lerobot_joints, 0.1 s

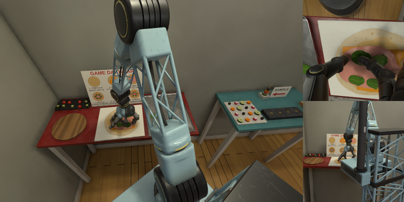R joints 15 31 10 127 -20 26 -47, 557 -74 49, -4 -6 -100, 53 85 -7, 23, tips 0 -24 176, 30 125 157, 0 22 178, -30 124 157. Torso joints 585. Base. Camera 5 154 839, 56 -43 -71, -60 -80 0
{"j1.pos": 15.2, "j2.pos": 31.0, "j3.pos": 10.0, "j4.pos": 126.5, "j5.pos": -19.9, "j6.pos": 26.0, "j7.pos": -46.5, "grip.pos": 15, "thumb_x.pos": 0.0, "thumb_y.pos": -24.4, "thumb_z.pos": 175.6, "index_x.pos": 30.3, "index_y.pos": 124.8, "index_z.pos": 156.9, "middle_x.pos": 0.0, "middle_y.pos": 22.2, "middle_z.pos": 178.0, "ring_x.pos": -30.3, "ring_y.pos": 124.3, "ring_z.pos": 157.1, "t1.pos": 585.5, "forward.pos": 0.0, "left.pos": 0.0, "turn_left.pos": 0.0}

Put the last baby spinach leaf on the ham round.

{"j1.pos": 14.8, "j2.pos": 31.8, "j3.pos": 9.5, "j4.pos": 126.6, "j5.pos": -20.4, "j6.pos": 25.0, "j7.pos": -46.1, "grip.pos": 16, "thumb_x.pos": 0.0, "thumb_y.pos": -25.4, "thumb_z.pos": 176.2, "index_x.pos": 30.3, "index_y.pos": 124.8, "index_z.pos": 157.1, "middle_x.pos": 0.0, "middle_y.pos": 22.8, "middle_z.pos": 178.8, "ring_x.pos": -30.3, "ring_y.pos": 124.6, "ring_z.pos": 156.9, "t1.pos": 585.6, "forward.pos": 0.0, "left.pos": 0.0, "turn_left.pos": 0.0}
